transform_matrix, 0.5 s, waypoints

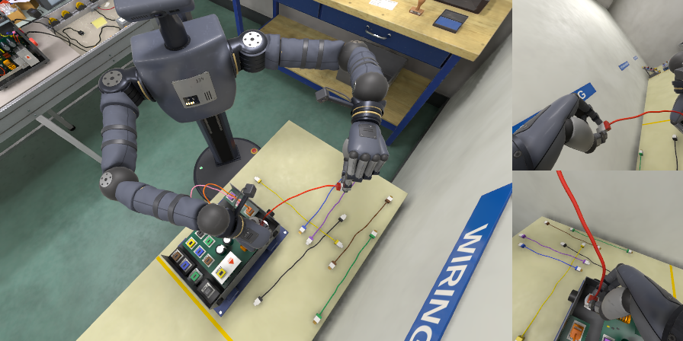R 595 73 148, -41 20 -89, 82 51 -26, 1, tips 15 35 125, 16 58 126, 6 43 68, -10 40 59, -21 39 54. L 622 273 368, 55 -36 -75, -66 36 -66, 5, tips 16 -32 124, 16 -58 125, 6 -45 63, -10 -43 56, -22 -42 51. Base. Camera 762 62 862, -44 6 -90, 30 95 -8
right matrix: -0.404 0.819 -0.408 0.595 0.837 0.511 0.197 0.073 0.369 -0.262 -0.892 0.148; gripper: 0.001; thumb: 0.015 0.035 0.125; index: 0.016 0.058 0.126; middle: 0.006 0.043 0.068; ring: -0.010 0.040 0.059; little: -0.021 0.039 0.054
left matrix: -0.509 -0.661 0.552 0.622 -0.860 0.358 -0.364 0.273 0.043 -0.660 -0.750 0.368; gripper: 0.005; thumb: 0.016 -0.032 0.124; index: 0.016 -0.058 0.125; middle: 0.006 -0.045 0.063; ring: -0.010 -0.043 0.056; little: -0.022 -0.042 0.051
base: 0.000 0.000 0.000

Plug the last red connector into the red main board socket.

right matrix: -0.404 0.818 -0.409 0.599 0.837 0.511 0.196 0.065 0.370 -0.263 -0.891 0.170; gripper: 0.023; thumb: 0.015 0.020 0.124; index: 0.015 0.073 0.126; middle: 0.006 0.044 0.074; ring: -0.010 0.040 0.066; little: -0.021 0.039 0.059
left matrix: -0.570 -0.771 0.283 0.621 -0.764 0.372 -0.527 0.226 0.301 -0.516 -0.802 0.341; gripper: 0.000; thumb: 0.017 -0.043 0.121; index: 0.018 -0.047 0.122; ring: -0.010 -0.042 0.056; little: -0.021 -0.041 0.051
